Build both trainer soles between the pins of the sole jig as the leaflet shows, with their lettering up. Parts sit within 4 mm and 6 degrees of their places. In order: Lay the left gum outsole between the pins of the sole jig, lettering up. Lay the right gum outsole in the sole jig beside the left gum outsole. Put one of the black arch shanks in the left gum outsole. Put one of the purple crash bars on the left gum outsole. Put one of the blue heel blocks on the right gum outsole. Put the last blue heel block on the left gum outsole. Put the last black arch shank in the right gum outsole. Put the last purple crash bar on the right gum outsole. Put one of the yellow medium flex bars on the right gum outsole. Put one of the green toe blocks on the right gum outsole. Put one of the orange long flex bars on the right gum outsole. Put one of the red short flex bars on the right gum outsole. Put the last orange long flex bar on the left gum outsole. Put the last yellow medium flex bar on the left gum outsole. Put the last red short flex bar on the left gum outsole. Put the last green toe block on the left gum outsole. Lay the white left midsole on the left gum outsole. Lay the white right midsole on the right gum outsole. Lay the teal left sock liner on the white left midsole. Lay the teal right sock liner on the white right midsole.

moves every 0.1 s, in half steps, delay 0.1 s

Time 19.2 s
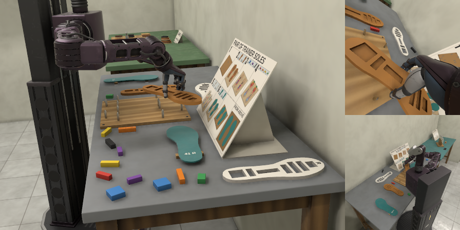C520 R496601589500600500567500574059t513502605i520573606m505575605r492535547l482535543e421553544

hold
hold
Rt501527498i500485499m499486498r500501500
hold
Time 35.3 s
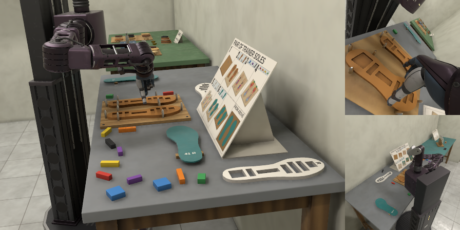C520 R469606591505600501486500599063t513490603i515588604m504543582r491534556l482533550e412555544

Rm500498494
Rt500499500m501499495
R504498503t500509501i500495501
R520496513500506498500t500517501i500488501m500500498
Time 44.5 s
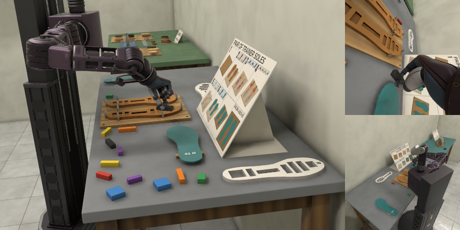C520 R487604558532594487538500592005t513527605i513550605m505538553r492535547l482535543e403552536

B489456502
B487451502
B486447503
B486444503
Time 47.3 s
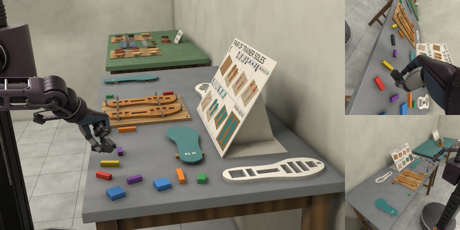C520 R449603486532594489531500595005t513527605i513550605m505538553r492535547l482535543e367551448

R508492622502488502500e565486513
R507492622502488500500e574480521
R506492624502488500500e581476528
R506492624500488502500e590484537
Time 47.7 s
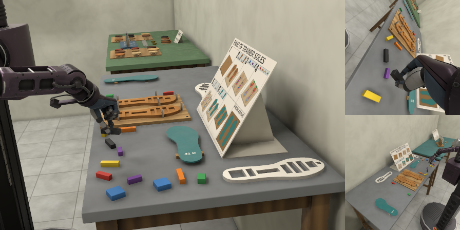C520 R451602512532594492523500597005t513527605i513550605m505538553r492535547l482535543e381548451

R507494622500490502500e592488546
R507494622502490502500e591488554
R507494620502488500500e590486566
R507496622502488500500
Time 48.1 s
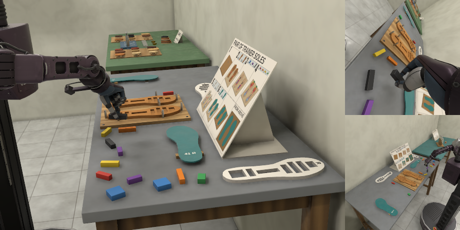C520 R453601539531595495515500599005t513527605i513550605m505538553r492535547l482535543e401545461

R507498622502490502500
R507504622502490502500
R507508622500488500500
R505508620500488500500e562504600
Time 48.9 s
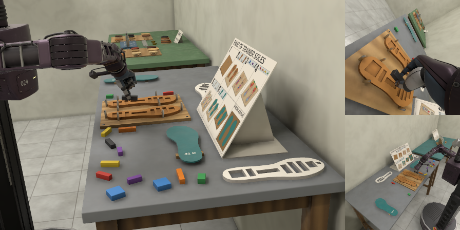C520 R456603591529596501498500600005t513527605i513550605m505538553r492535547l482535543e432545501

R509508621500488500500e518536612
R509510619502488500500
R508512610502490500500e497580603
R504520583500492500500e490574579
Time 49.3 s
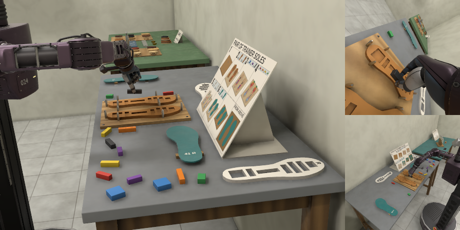C520 R458605617528596503490500599005t513527605i513550605m505538553r492535547l482535543e436551525

R503526551e490544555
R503516523
hold
hold
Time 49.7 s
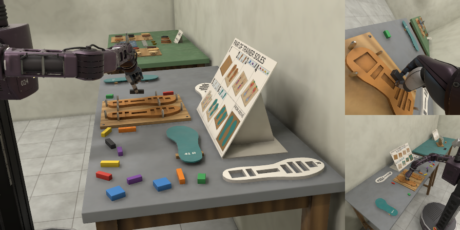C520 R458609627527596503487500599005t513527605i513550605m505538553r492535547l482535543e434562538

hold
hold
hold
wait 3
R498518500488496498500
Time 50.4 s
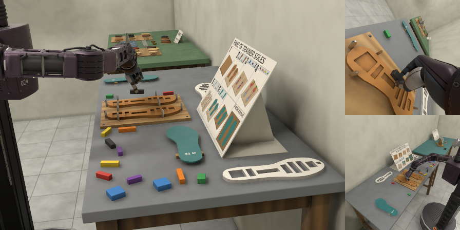C520 R458609626528596504487500599005t513527605i513550605m505538553r492535547l482535543e434562538

R496534499478494497500e492510529
R496532501e493522523
R498520502494500499500e493522505
R498514498
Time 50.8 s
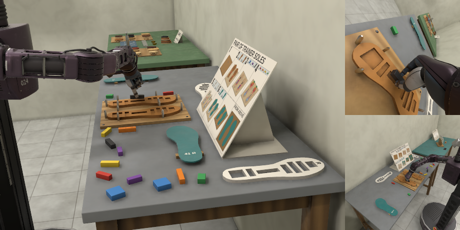C520 R458615626529596495485510598005t513527605i513550605m505538553r492535547l482535543e433564542

R500510500
R502506502
R502502502502500498500
R500504498513500494500
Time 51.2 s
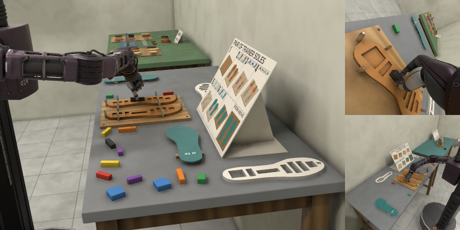C520 R458616626529596494485510598005t513527605i513550605m505538553r492535547l482535543e433566543

R497506495522500489500t502511497i502491497r500501500
R497504495517500492500t500504499i500497499
R498502498t500499500i500501500r500499500
Rt500497500i500503500r500499500
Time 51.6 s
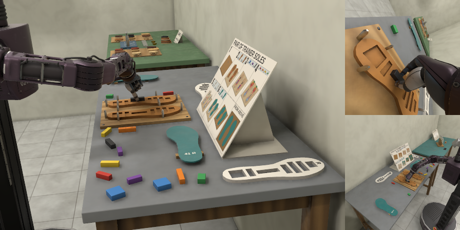C520 R458617626534594505485500599006t513526605i513551606m505538552r492536547l482535543e433569537

Rt500495500i500504500
Rt500491500i500509500m500499504r500500503l500500502
Rt500491500i499510500r500499503l500499503
Rt500492500i499509500m500499506r500499506l500498505
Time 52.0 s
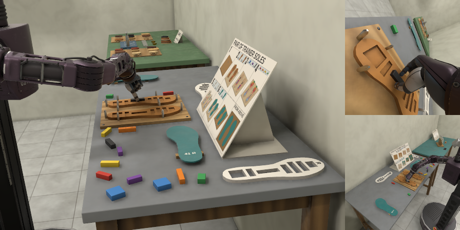C520 R458617626534594505485500599013t512521605i513556605m505537555r492535549l482534544e433569537

Ri499506500m500500505l500499503
Rm500500505l500500503
Rt501500500i501500500r500500503l501500503
Rt501506500i501496500r500500501l501500502
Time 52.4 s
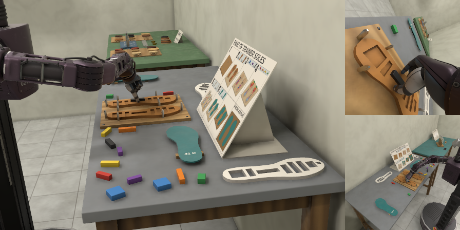C520 R458617626534594505485500599021t512516604i512563605m505536561r492534554l482533548e433570537

Rt501508499i501493499m500500498r500500499l501500499
Rt501509499i501492499r500500497
Rt501508499i501493499m500500497l500500498
Ri500495499m500500497r500500498l500500498
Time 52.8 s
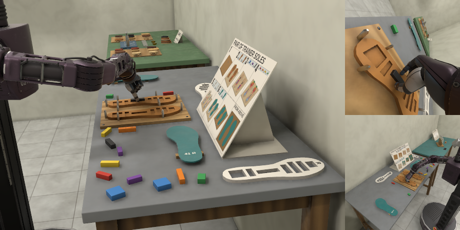C520 R458617626534594505485500599011t513523604i513557604m505536560r492534553l483533548e433569537

Rt500502500i500497500r500500498l500500498
Ri500500501m500500498r500500498l500500498
Rt500492501i499506501m500500505r500501503l500500504
Rt500491501i499507501
Rt500491501i499507501
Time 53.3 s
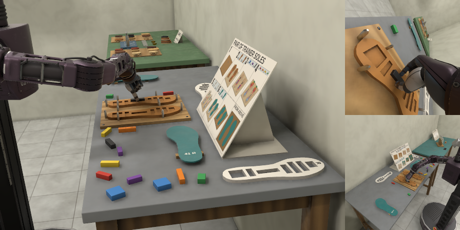C520 R458617626534594505485500599008t513524604i513554605m505536558r492534551l482533547e433569537

R500502500t500493500r500500502l500500501
Ri499503500
R500498500
R500490502t501502500
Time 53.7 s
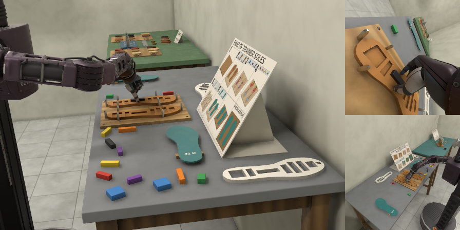C520 R458617626534594505485500599020t512516604i513560605m505536562r492534555l482533550e433570537

R498472500t500492500i500512500
R497452493t500492500i500510500
R499448467500500502500t500493500i501507500
R498456427499498506500
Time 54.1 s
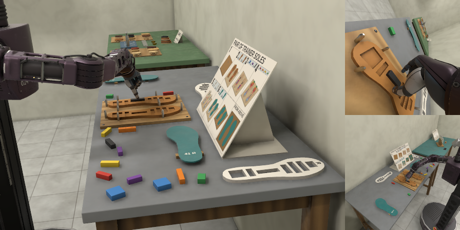C520 R458611625534594505485500599031t512510604i512570605m505536562r492534555l482533550e434567536

R499470395499498510500e506480402
R499480383498498512500e497488393
R497486380498498512500e488494391
R497488378498498512500e479496392
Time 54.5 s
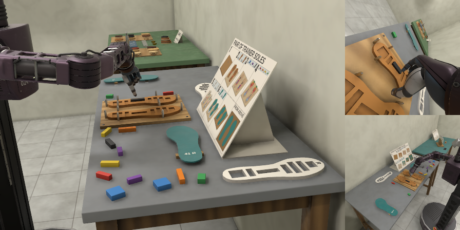C520 R458604606528596505484500599034t513507604i513571605m505536562r492534555l482533550e435563517

R497490380496498512500
R499492381496498514500
R499494379496496514500
R497500380496496512500
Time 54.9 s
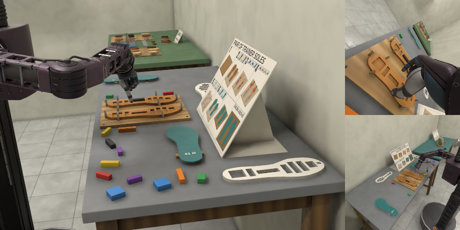C520 R457602580520598504483500599034t513507604i513571605m505536562r492534555l482533550e429562495

R497506380496498512500
R497510380498498512500e452500430
R499512381498498512500
R499512381496498512500
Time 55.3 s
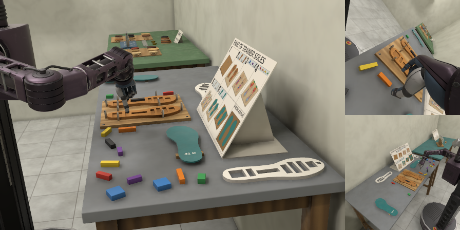C520 R457603554512599503481499598034t513507604i513571605m505536562r492534555l482533550e419563478

R499512385496498514500e456490453
R499512385496498514500e460472458
R498514403497498510500e470468469
R498518431497498506500e481478481
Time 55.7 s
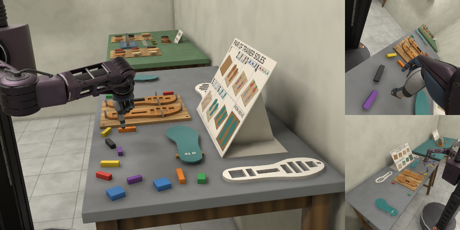C520 R456605528503600502479499598034t513507604i513571605m505536562r492534555l482533550e409561467

R500516462e489490490
R500506486498500502500e498494498
hold
hold
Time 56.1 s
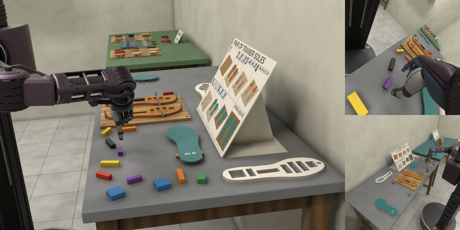C520 R456608517500600501479499598034t513507604i513571605m505536562r492534555l482533550e406558464

hold
hold
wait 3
R495512503
R493530505
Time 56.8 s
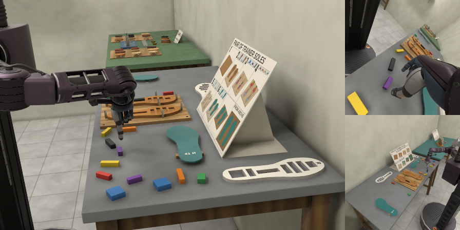C520 R456608517500600500479500598034t513507604i513571605m505536562r492534555l482533550e406558465

R491546505
R492554503
R494550501
R498534502
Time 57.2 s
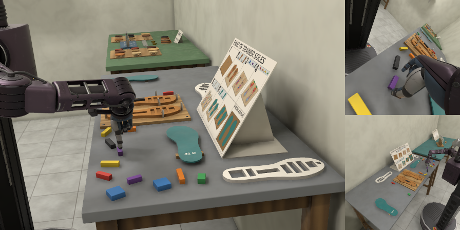C520 R455617518500600500479500598034t513507604i513571605m505536562r492534555l482533550e406562465

R500518502
hold
hold
Rt500506500i500495500
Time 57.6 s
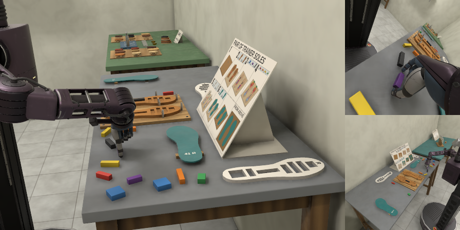C520 R454622518500600500479500598034t513507604i513571605m505536562r492534555l482533550e406565465

hold
Rt500505500i500495500
R498498502500498500500t500504500i500495500
Rt500504500i500495500
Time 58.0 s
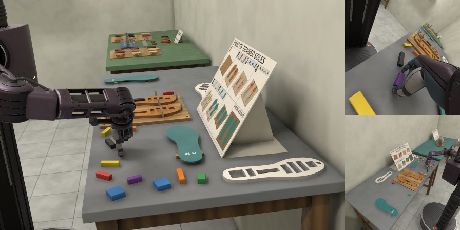C520 R454622518500600500478500598026t513513604i513566605m505536562r492534555l482533550e406565465

Rt500504500i500495500
Rt500499500i500499500
Rt500505499i500495499r500500499l500500499
Rt501510498i501490498m500500498r500500497l500500498
Rt501514497i501487497m500500497l501500498
Rt501513498l501500498
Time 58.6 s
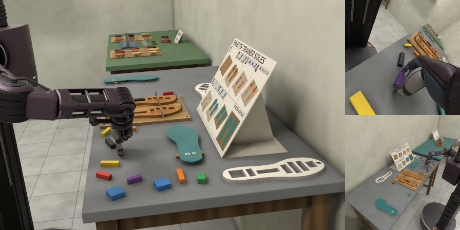C520 R454622518500600500478500597021t513515604i513562605m505536562r492534554l482533549e406565465

Rt501513498i502486497m500500497r499500498l501500498
Rr499500498l500500498
Rm500500497r500500498l500500498
hold
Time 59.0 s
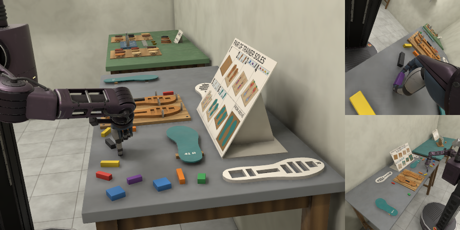C520 R454622518500600500478500597021t513516604i513561605m505537558r491534551l483533547e406565465

R500496502m500500497r500500498l500500498
R500474502
R499448508
R496426530m500501498r500501498l500501499e510458501
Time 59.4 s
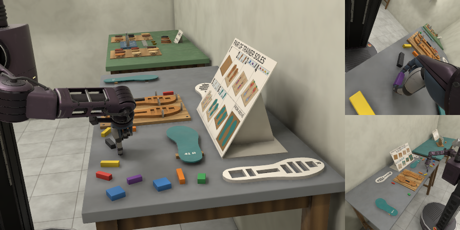C520 R454620518500600500478499598021t513516604i513561605m505537555r492534549l482533545e406564465

R496418558498502502500e521454511
R493440592497502506500e534470527
R491470616499502506500e550486546
R491484628499504506500e554492556
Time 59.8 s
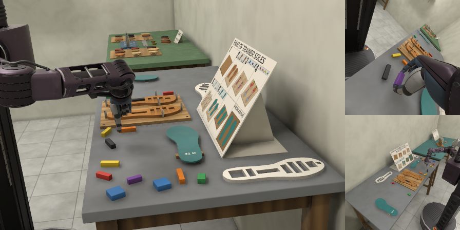C520 R454605529498600499479500598021t513516604i513561605m505538553r492535548l482534544e410556468

R491486630499504506500e559492567
R489488630499504506500e558490577
R489490630499502506500e555490583
R491494630501502506500e550490590
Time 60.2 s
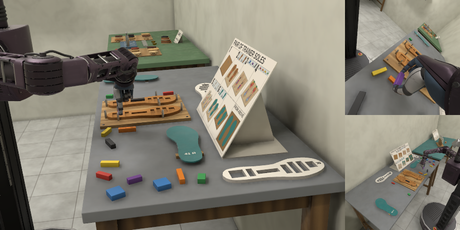C520 R452602556493600498481501598021t513516604i513561605m505538553r492535548l482534544e423554482

R489502630501504506500
R491504630499504504500
R491510630499504504500
R491512630501504504500
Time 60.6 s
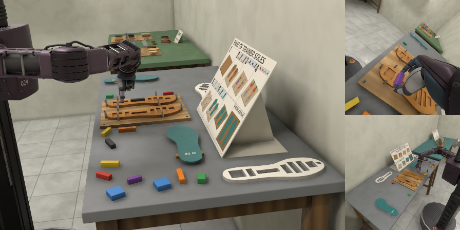C520 R450602584489599497483501599021t513516604i513561605m505538553r492535548l482534544e433553503

R491512628501504504500
R490514628499502504500
R491518620499502504500
R493528588499502504500
